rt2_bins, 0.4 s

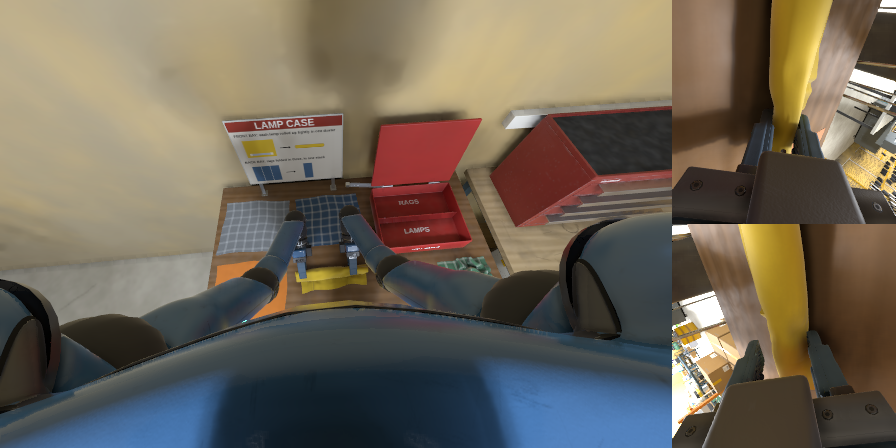R 340 -97 33, -70 0 -71, 71 1 -70, 48. L 339 101 30, -71 -1 -71, -71 -1 71, 24. Base. Head -6 63. Camera 95 -6 920, 45 -5 -89, -10 -99 0

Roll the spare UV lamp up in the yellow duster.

0 128 128 128 128 129 128 155 128 128 128 128 128 128 211 128 128 128 128 128
